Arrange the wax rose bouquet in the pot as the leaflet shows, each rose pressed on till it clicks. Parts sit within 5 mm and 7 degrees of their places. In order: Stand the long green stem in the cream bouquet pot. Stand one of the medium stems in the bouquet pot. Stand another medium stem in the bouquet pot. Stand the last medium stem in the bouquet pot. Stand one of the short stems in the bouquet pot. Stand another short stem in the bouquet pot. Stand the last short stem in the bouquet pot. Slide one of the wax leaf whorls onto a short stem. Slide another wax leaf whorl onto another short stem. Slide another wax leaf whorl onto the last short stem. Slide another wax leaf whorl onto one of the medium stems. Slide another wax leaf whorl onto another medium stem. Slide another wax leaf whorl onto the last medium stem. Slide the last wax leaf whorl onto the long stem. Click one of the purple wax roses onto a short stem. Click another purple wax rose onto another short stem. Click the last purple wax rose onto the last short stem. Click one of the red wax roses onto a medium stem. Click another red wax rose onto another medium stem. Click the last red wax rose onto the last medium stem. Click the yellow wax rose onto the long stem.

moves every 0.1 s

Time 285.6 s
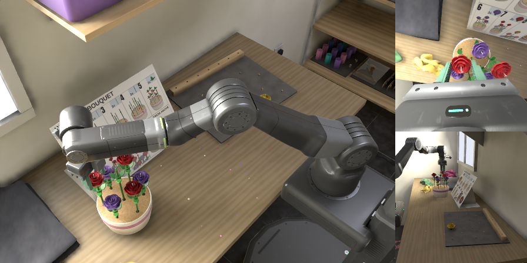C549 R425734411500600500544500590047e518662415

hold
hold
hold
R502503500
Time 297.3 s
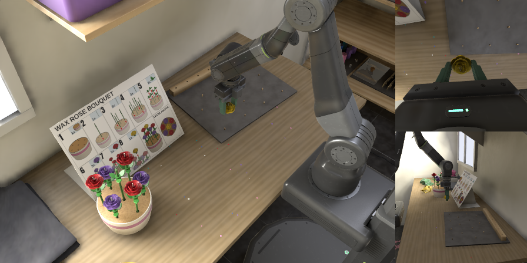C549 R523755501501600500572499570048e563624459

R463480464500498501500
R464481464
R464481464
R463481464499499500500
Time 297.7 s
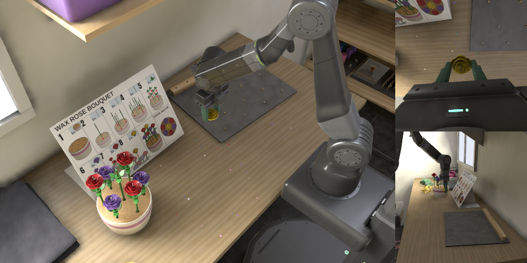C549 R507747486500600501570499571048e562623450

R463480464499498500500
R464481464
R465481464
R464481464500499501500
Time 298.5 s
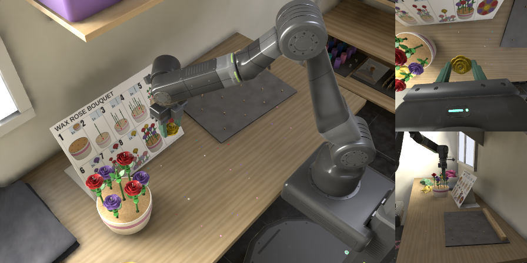C549 R475730454501600500568499574048e553626436

R465481464500499501500
R465481464
R465482464499499500500
R464484464
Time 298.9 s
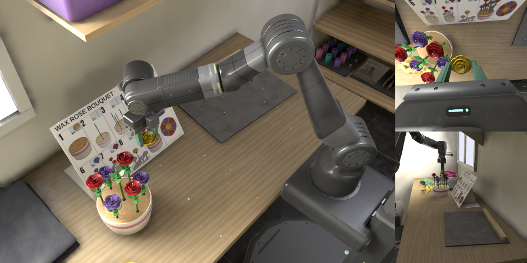C549 R459723439500600500567499575048e545631430

R463486463500499501500
R463489464500499501500
R466491465
R473493472
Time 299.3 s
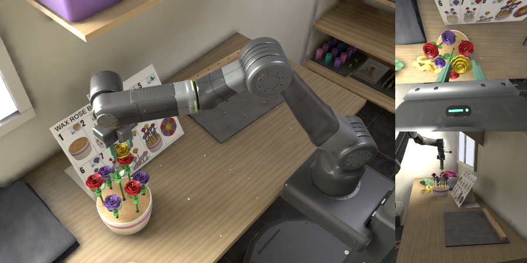C549 R443718423501600500566499575048e534641422

R482495481500499501500
R492497491
hold
R501499500
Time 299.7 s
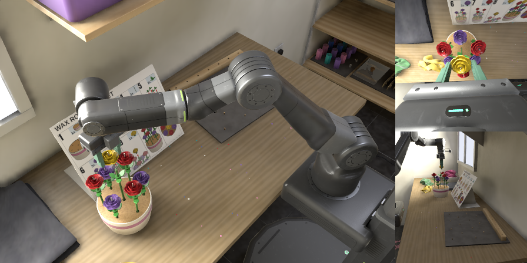C549 R437717418500600501565500576048e530646419

hold
R502500500
R506503498
R510507495
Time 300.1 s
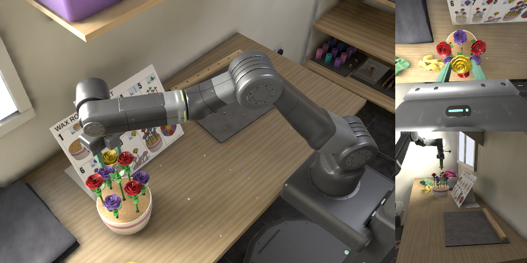C549 R437717418500600500565500576048e530645419

R509509495
R506509497
R503508499
R502506500
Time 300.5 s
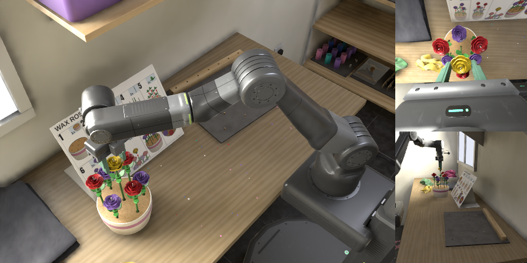C549 R440722416500600500565500576048e531644419

R502505500
R502505500
R501503500
hold
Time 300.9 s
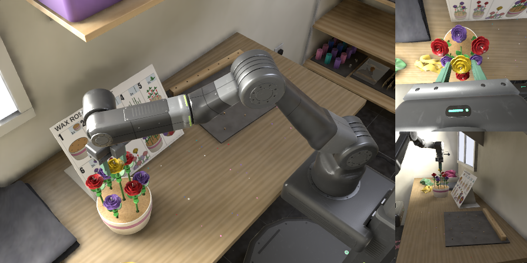C549 R440724416500600500565500576048e531645419

hold
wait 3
R503498501
hold
hold
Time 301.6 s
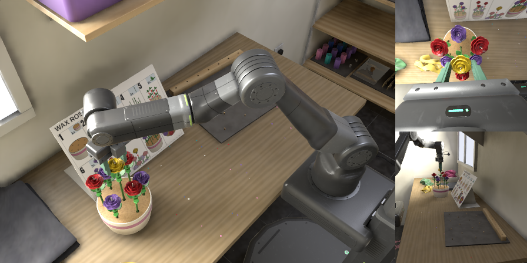C549 R440724416500600500565500576048e531644419

R502499501
hold
hold
R501503500
R501508500
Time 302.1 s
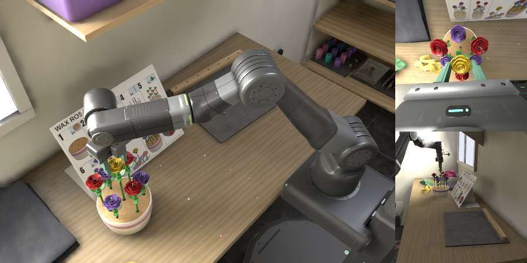C549 R441724417500600500565500576048e531645419

R502511500
R502511500
R502512500500500499500
hold
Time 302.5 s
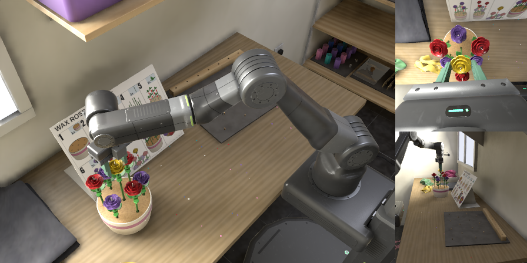C549 R440726416499600500565501576048e531645419

hold
R502501500
R502493501
R502492501
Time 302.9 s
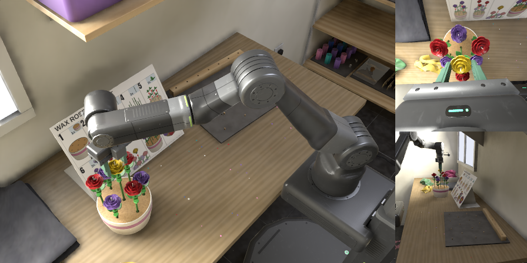C549 R440725416500600500565500576048e531645419

R502493501
hold
hold
hold
R502502501500500500509
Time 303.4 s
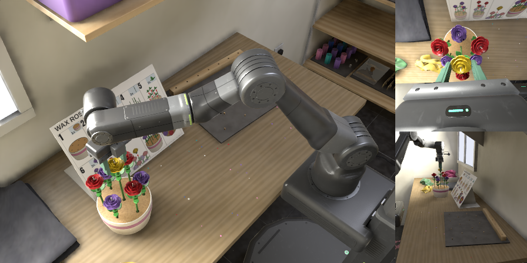C549 R440724416500600500565500576048e531644419

R502505501500500500510
R502504500501500500508
hold
hold
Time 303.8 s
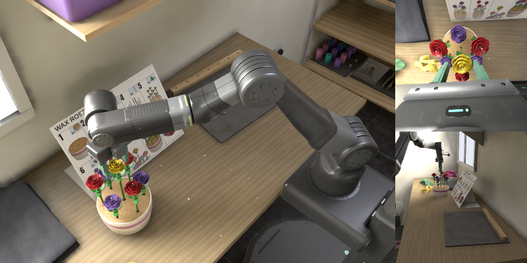C549 R440726416500600500565500576057e531645419

hold
hold
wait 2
R502491500
R502482500500500500514
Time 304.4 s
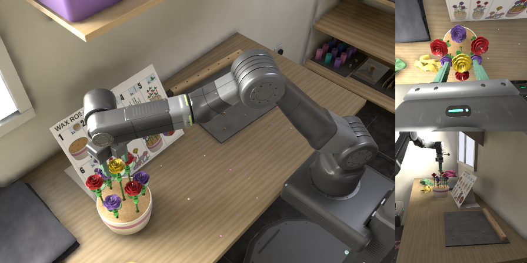C549 R441723416500600500565500576056e531644419

R502475500
R504475501
R514482501
R525490501
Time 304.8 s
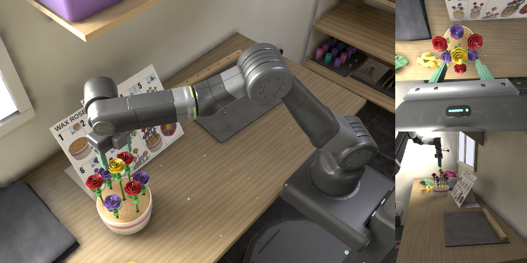C549 R444715417500600500565500576070e535641419

R537495501
R546498501
R551499501
R552500502
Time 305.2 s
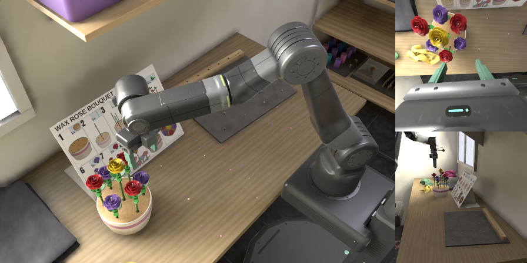C549 R463715417499600500565500576070e550629421

R551500502
R548500501
R537500501
R525500501
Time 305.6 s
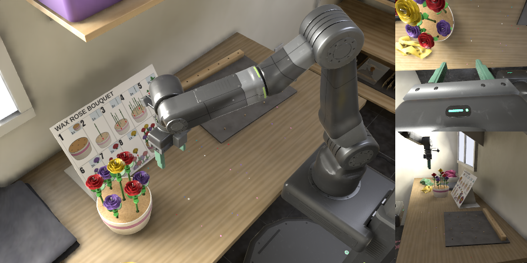C549 R481715418499600500565500576070e566621424

R513500501
hold
hold
R501499501
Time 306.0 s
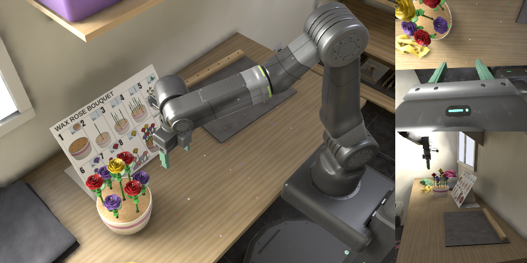C549 R483715418500600500565500576070e568620424

hold
hold
hold
hold
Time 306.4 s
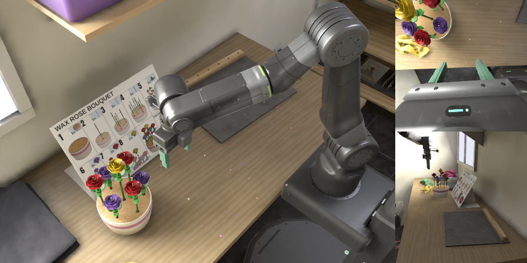C549 R483715418500600500565500576070e568619424

hold
hold
hold
hold
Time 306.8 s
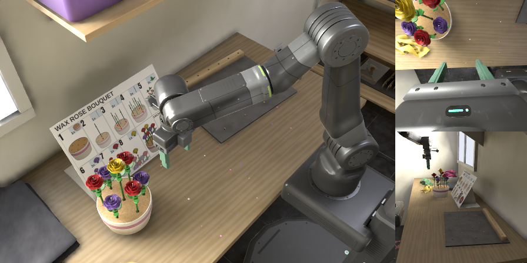C549 R483715418500600500565500576070e568619424

done
